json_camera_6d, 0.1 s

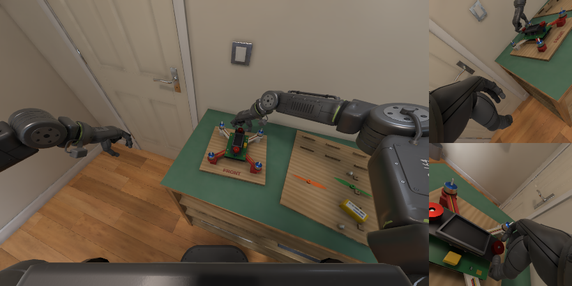R 122 -60 662, 3 65 76, -89 -34 32, 19, tips 13 18 90, 14 61 91, 5 37 62, -8 34 55, -18 33 49. L -315 21 490, 0 64 77, -50 67 -56, 32, tips 13 -17 104, 20 -62 105, 5 -62 105, -8 -34 55, -18 -32 50. Base. Head 0 50. Camera 562, 0 -64 -77
{"right": {"position": [0.122, -0.060, 0.662], "rotation": [-0.464, 0.682, -0.566, -0.885, -0.338, 0.319], "gripper": 0.019, "thumb": [0.013, 0.018, 0.090], "index": [0.014, 0.061, 0.091], "middle": [0.005, 0.037, 0.062], "ring": [-0.008, 0.034, 0.055], "little": [-0.018, 0.033, 0.049]}, "left": {"position": [-0.315, 0.021, 0.490], "rotation": [0.867, 0.384, -0.317, -0.498, 0.666, -0.556], "gripper": 0.032, "thumb": [0.013, -0.017, 0.104], "index": [0.020, -0.062, 0.105], "middle": [0.005, -0.062, 0.105], "ring": [-0.008, -0.034, 0.055], "little": [-0.018, -0.032, 0.050]}, "base": [0.000, 0.000, 0.000], "head": [0.002, 0.871]}

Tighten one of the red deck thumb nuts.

{"right": {"position": [0.121, -0.060, 0.662], "rotation": [0.061, 0.765, -0.641, -0.998, 0.054, -0.031], "gripper": 0.019, "thumb": [0.014, 0.017, 0.090], "index": [0.014, 0.060, 0.091], "middle": [0.005, 0.037, 0.062], "ring": [-0.008, 0.034, 0.055], "little": [-0.018, 0.033, 0.050]}, "left": {"position": [-0.315, 0.021, 0.491], "rotation": [0.867, 0.384, -0.318, -0.498, 0.666, -0.556], "gripper": 0.032, "thumb": [0.013, -0.017, 0.104], "index": [0.020, -0.061, 0.105], "middle": [0.005, -0.062, 0.105], "ring": [-0.008, -0.034, 0.056], "little": [-0.018, -0.032, 0.049]}, "base": [0.000, 0.000, 0.000], "head": [0.001, 0.871]}
